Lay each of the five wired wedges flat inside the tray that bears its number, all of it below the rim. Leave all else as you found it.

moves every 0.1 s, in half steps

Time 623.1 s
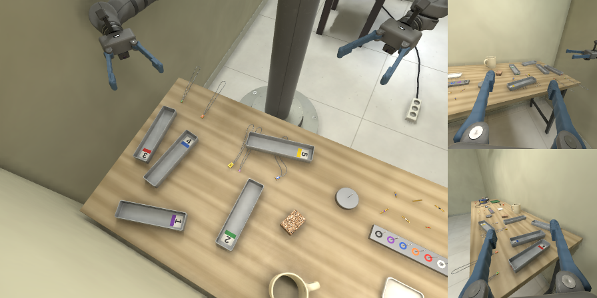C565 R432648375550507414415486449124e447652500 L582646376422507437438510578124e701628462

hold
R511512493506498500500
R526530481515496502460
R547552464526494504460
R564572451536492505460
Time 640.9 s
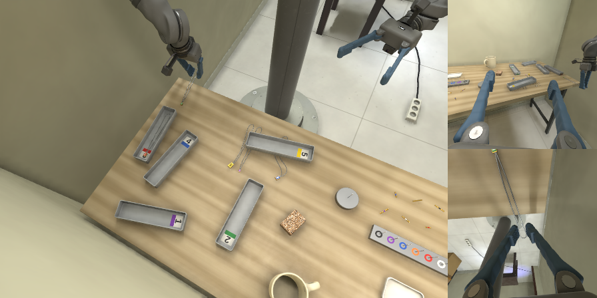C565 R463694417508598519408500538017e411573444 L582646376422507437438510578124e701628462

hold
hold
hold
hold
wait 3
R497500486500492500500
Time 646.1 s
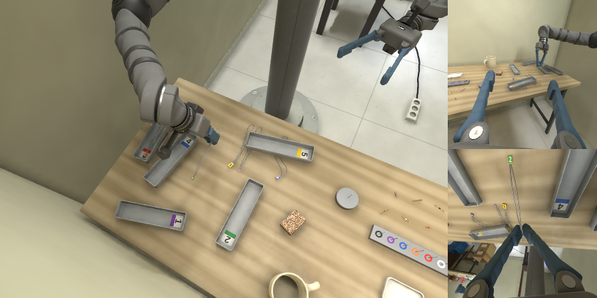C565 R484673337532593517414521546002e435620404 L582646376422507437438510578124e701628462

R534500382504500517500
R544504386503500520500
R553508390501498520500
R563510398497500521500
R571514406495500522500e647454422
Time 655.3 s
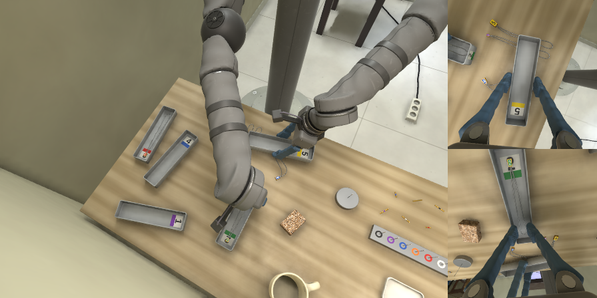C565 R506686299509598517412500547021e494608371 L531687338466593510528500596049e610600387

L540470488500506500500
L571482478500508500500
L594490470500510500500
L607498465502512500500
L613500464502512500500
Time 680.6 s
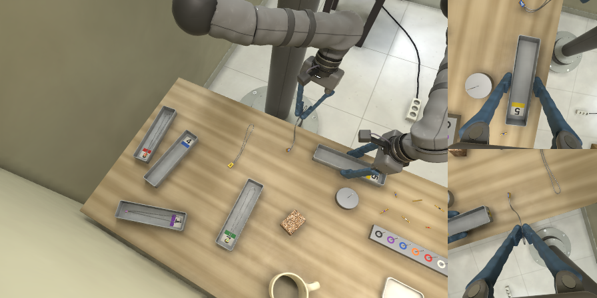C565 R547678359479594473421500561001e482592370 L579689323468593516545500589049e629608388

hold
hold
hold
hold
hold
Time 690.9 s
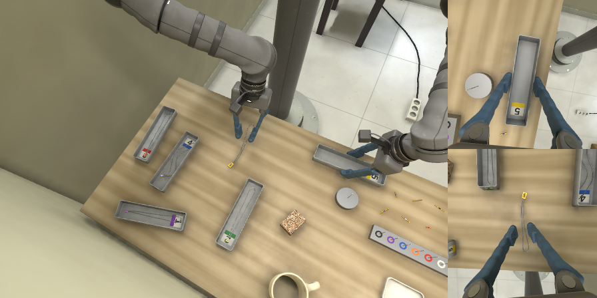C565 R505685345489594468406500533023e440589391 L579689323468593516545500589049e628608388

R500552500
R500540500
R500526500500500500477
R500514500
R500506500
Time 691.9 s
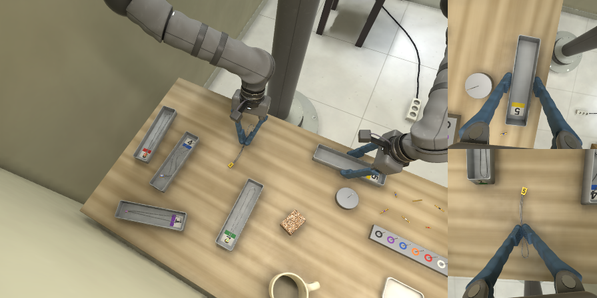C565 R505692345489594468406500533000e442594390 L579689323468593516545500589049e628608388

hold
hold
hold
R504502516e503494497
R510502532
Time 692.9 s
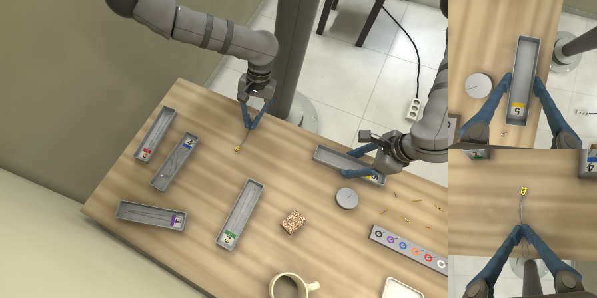C565 R511692361489594468405500533000e443594389 L579689323468593516545500589049e628608388

R525502582
R521502567e519506485
R514500548500500500528
R509500529
R505496513500500500540
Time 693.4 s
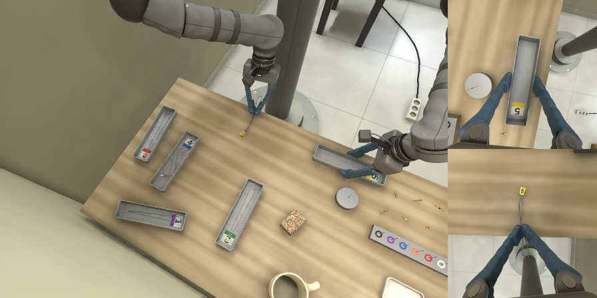C565 R514692372489594467405500533000e446595387 L579689323468593516545500589049e628608388

R500492502
R500488500
hold
R500496500
hold
hold
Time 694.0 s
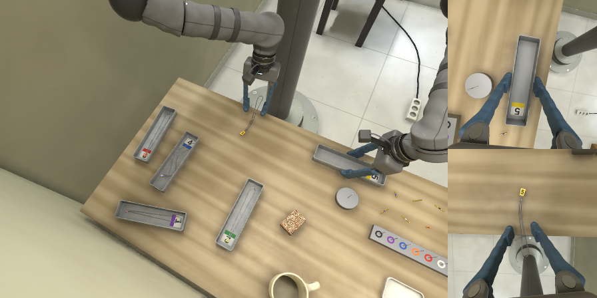C565 R514690372489594468405500533040e446595387 L579689323468593516545500589049e628608388

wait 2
L500490500
L496482501
L481476505500498500500
L460480512500496500500
L431486521500492500500
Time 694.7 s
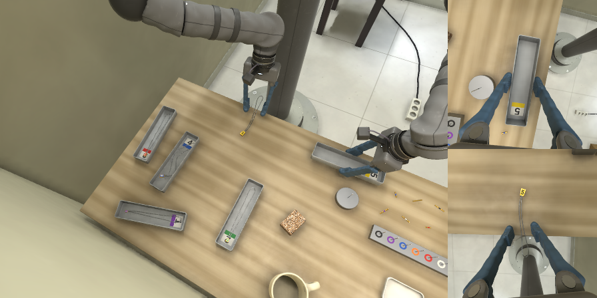C565 R514690372489594468405500533040e446595387 L577686324468593516544500590049e630606388

L407494532500490500500
L391498536500490500500
L386500537500490502500
L386498537500488502500e458490496
L387500536500488502500
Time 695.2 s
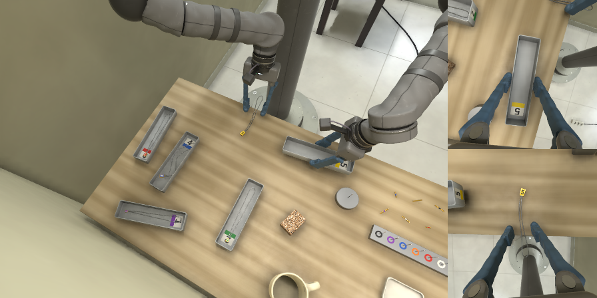C565 R514690372489594468405500533040e446595387 L555686331467593513537500593049e624605387

L387498536500488500500
L391500536500488500500
L405504532500490500500
L426510525500492500500
L456518515
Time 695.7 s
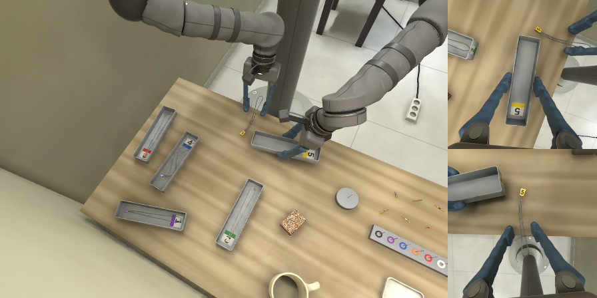C565 R514690372489594468405500533040e446595387 L534686338466593511530500596049e613604387

L479522507
L496518501
L500512500
hold
L500502500
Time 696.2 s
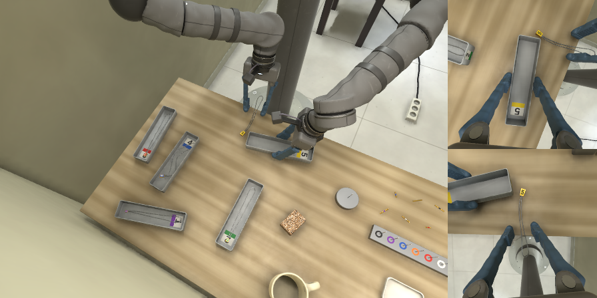C565 R514690372489594468405500533040e446595387 L531689338466593511529500596049e611607388

hold
hold
L500500500500500500521
hold
hold
hold
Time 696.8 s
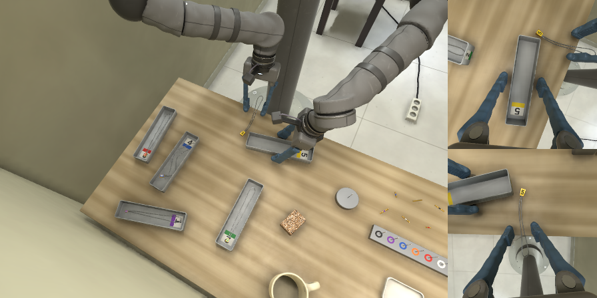C565 R514690372489594468405500533040e446595387 L531689338466593511529500596070e611607388

hold
hold
L500488500
L500468500
L505442503
L517422504e541444490
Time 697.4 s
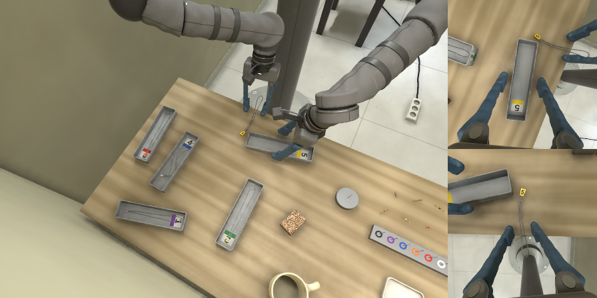C565 R514690372489594468405500533040e446595387 L531683339466593510529500596070e612604387

L542424510500492500500e574436490
L575440520500480500500
L600462529500470500500
L614472533502464501500
L618476534502462501500
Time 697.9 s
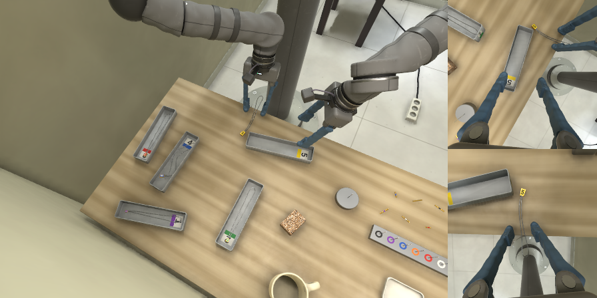C565 R514690372489594467405500533040e445595387 L549673343465593503512501599070e635591387

L618476534502462501500
L620476534502462500500
L618476534502462500500e609438547
L618476534502462500500e585400551
L618476534502462500500e559366555
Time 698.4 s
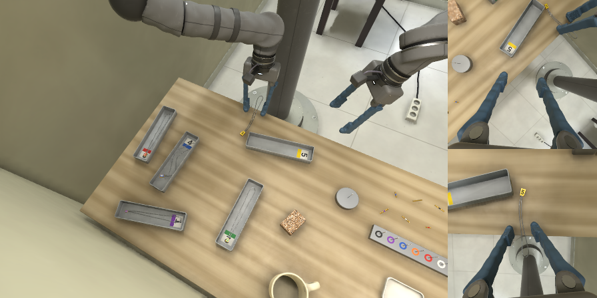C565 R514690372489594467405500533040e445595387 L574667351465593493483501599070e660578396

L617476532502462500500e537352559
L619476532502460500500e524360562
L613478529502464500500e518382562
L598480527502468500500e514410554
L575484520502476500500e510438541
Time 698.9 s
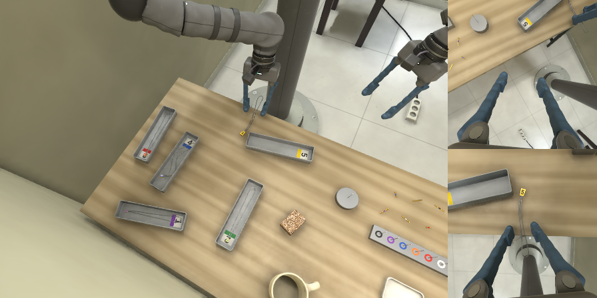C565 R514690372489594468405500533040e445595387 L597663357467593484458500591070e667551409

L553488514502484500500e507460529
L531494509501490498500e504478517
L516498504e502490508
Le499496502
hold
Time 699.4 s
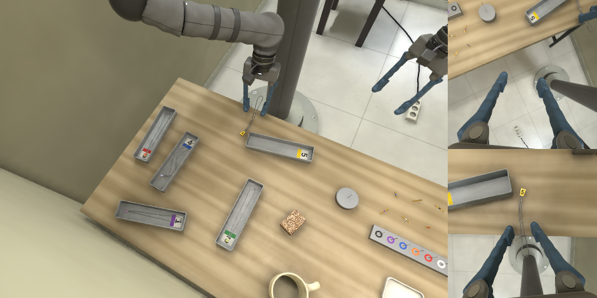C565 R514690372489594468405500533040e445595387 L602661358468593483452500588070e668545413

hold
R512500532504510499500
R521502561508518498500
R521514561508518498500
R513524534
R502524510
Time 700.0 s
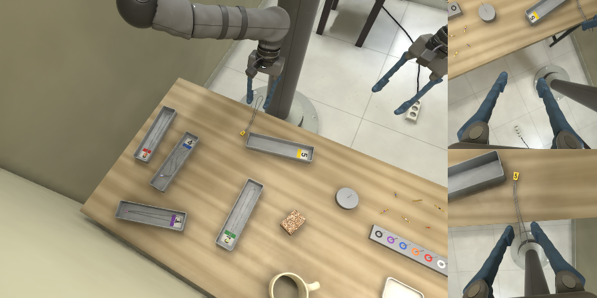C565 R517692381487595472409500541040e450598384 L602661359469593483452500588070e668545413

R500514500
hold
R500502500500500500460
hold
hold
hold
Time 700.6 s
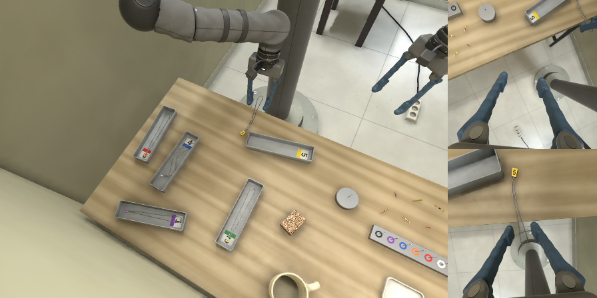C565 R517694381487595472409500541040e450600384 L602662359469593483452500588070e668545413

hold
hold
hold
hold
hold
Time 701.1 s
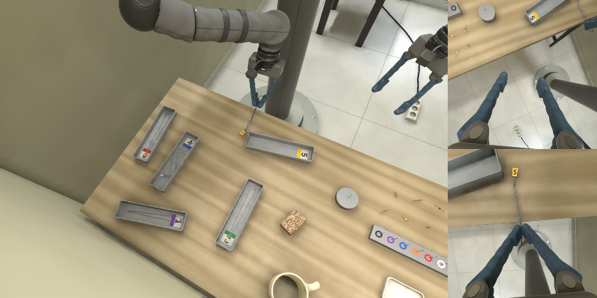C565 R517694381487595472409500541002e450600384 L602662359469593483452500588070e668545413

hold
hold
R500478500
R497454497e492466502
R491418482e476440510
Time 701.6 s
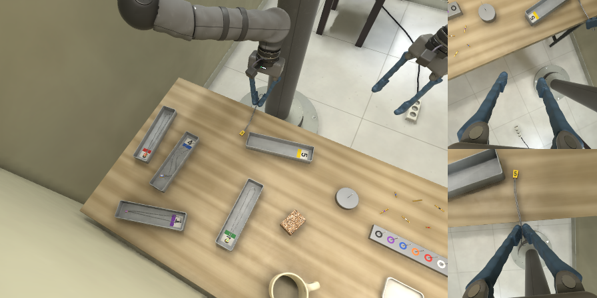C565 R517691381487595472409500541002e449598384 L602662358469593483452500588070e668545413

R485398467e466426521
R485410465
R490440476500500500500
R495472489
hold
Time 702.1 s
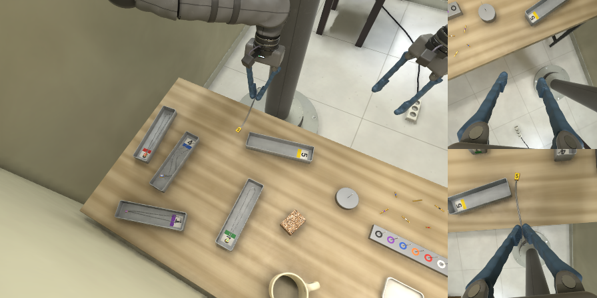C565 R515675375488595472409500541002e444587388 L602662359469593483452500588070e668545413

hold
hold
hold
R506498490500510500500
R512494481500520500500
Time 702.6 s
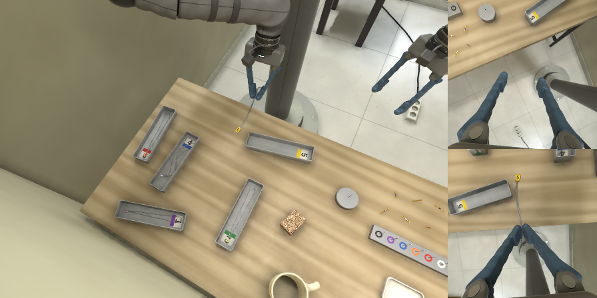C565 R515675375487595472409500541002e444587388 L602662359469593483452500588070e668545413

R520490466500530498500
R525488461501538498500
R530488455501542498500
R532490455501544498500
R532490455501544498500
